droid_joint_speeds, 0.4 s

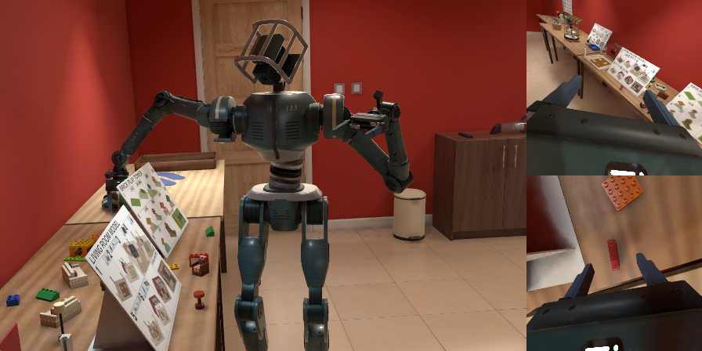R joints 64 123 -122 84 -32 37 -86, 68 -670 78, 31 5 -95, 12 -99 -1, 76. L joints 11 42 32 136 -98 75 -3, 417 281 433, 80 -56 -22, -57 -82 3, 110. Torso joints 462. Base. Camera 2032 312 672, -96 -18 -22, -18 98 -4

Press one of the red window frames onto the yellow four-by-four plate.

[0.05, -0.03, -0.06, -0.02, 0.03, -0.04, 0.01, 0.62, 0.00, 0.00, -0.01, 0.00, 0.00, 0.00, 0.00, 0.00, 0.000, 0.000, 0.000, 0.000]
